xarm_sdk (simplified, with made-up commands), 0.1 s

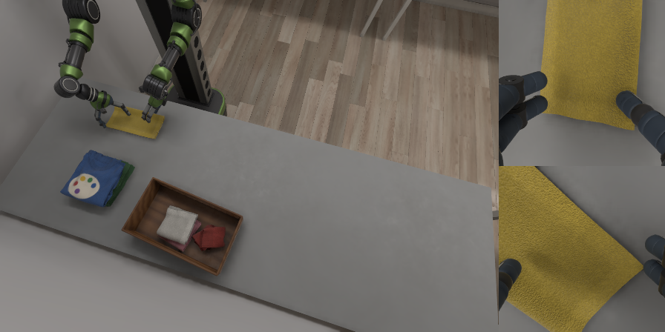R 487 -64 836, 18 14 -97, 74 -67 4, 108, tips 0 -63 146, 12 61 147, -12 62 146. L 426 107 853, 39 -43 -81, -90 0 -44, 59, tips 0 39 145, 12 -38 147, -12 -38 147. Base. Camera 887 732 1835, -33 -9 -94, -28 96 1
right.set_servo_cartesian([487.0, -64.0, 836.4, 177.6, -12.8, 48.1])
right.set_gripper_position(726)
right.move_thumb(0.0, -63.1, 145.9)
right.move_index(11.5, 61.5, 146.7)
right.move_middle(-11.5, 61.9, 146.4)
left.set_servo_cartesian([426.4, 107.1, 853.4, -151.8, -22.4, -101.9])
left.set_gripper_position(400)
left.move_thumb(0.0, 38.9, 145.4)
left.move_index(11.5, -37.8, 146.7)
left.move_middle(-11.5, -37.5, 146.7)
base.move(0.0, 0.0, 0.0)

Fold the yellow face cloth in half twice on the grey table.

right.set_servo_cartesian([481.4, -51.1, 835.1, 178.7, -10.8, 39.1])
right.set_gripper_position(729)
right.move_thumb(0.0, -63.4, 145.9)
right.move_index(11.5, 61.9, 146.6)
right.move_middle(-11.5, 62.1, 146.7)
left.set_servo_cartesian([401.4, 101.8, 854.8, -148.4, -23.2, -103.7])
left.set_gripper_position(404)
left.move_thumb(0.0, 39.1, 145.4)
left.move_index(11.5, -38.1, 146.8)
left.move_middle(-11.5, -37.9, 146.8)
base.move(-0.1, 0.0, 0.0)
